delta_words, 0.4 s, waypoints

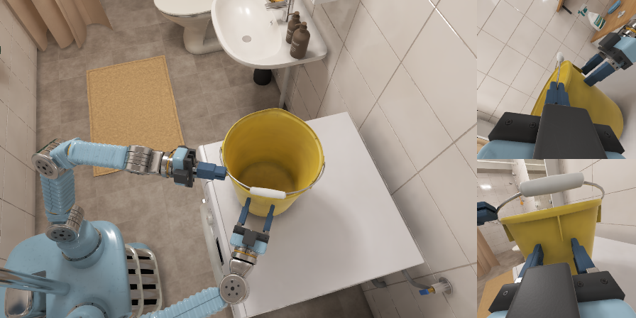R 59 856 286, 30 -8 95, 95 0 -31, 57. L -45 767 346, 98 -2 -18, -5 92 -39, 3. Camera 1051, 0 89 45, 100 0 0

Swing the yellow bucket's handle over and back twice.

R right 0 tipaway 0 L right 4 up 39 away 30 tipnear 28 tipleft 4 close 2
